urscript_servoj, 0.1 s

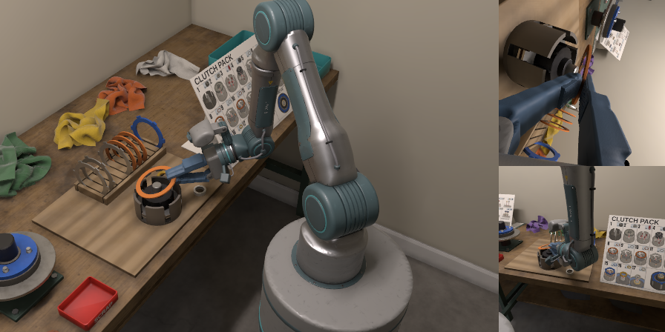R joints 17 41 134 98 72 -85, 492 100 128, 43 85 -30, 13 26 96, 3. Torso joints 167. Base. Camera -407 745 1108, 52 -55 -65, -69 -72 5
servoj([0.3040, 0.7187, 2.3339, 1.7079, 1.2587, -1.4796])
rq_move(247)
set_torso([0.167])
set_base([0.000, 0.000, 0.0000])

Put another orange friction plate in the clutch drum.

servoj([0.3038, 0.7396, 2.3305, 1.7136, 1.2622, -1.4977])
rq_move(255)
